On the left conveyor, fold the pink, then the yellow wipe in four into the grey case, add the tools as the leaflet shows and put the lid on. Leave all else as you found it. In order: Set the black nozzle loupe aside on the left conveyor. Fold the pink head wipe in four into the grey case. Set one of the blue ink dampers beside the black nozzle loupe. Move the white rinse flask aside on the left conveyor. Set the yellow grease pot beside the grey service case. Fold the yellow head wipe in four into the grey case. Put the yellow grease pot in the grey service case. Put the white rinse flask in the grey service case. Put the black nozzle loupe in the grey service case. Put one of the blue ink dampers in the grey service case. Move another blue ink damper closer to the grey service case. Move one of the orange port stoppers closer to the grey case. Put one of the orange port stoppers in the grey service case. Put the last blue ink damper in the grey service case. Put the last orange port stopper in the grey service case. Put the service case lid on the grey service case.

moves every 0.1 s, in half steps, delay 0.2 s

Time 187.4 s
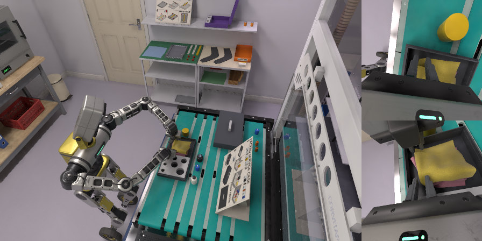C546 R473839498519568571597500475018e411802409 L480839524508595530597500475019e427779561

hold
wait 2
R499464497 L502464501
R499428493 L502428501
R494416475 L501412503
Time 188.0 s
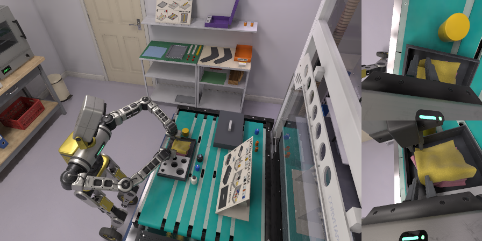C546 R473839499518568571597500475018e411802409 L479839524507595530597500475019e427779561

R488428455 L501416507
R486440439 L502416510
R482446433 L504422511
R479450429 L501450507
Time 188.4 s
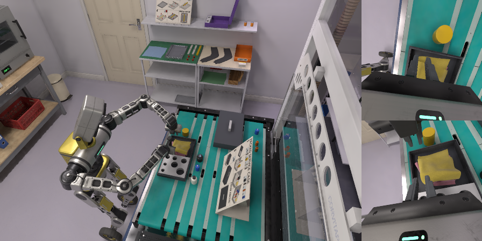C546 R471823493519568571597500475018e413796402 L480822525508595529597500475019e426774561

R482454433
R490472458
hold
hold
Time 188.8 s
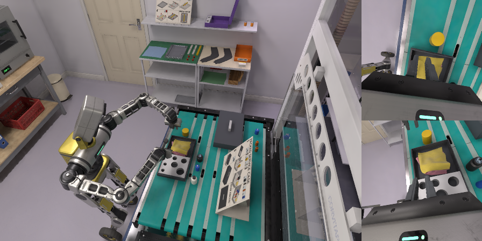C546 R468812478519568571597499475018e411792387 L480811526508595529597500475019e426771561

hold
R484498458492514512500 L528496521490500502540
R468494415485528524500 L553494542480500506540
R462492395481534527500 L563494550475500506540
